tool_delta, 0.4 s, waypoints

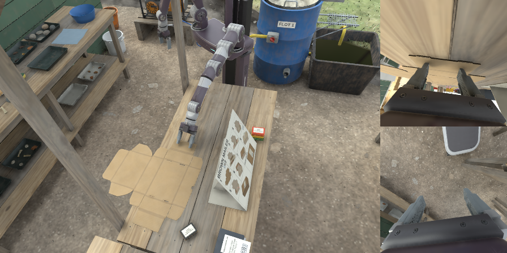R -278 1123 1774, -3 100 -2, 61 0 -79, 94. L -137 1267 942, -31 73 -61, 89 0 -46, 70. Base. Camera 1288, -6 76 65, 100 8 0

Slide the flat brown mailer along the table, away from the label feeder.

R499500500 L532492477500504499501 B500500500
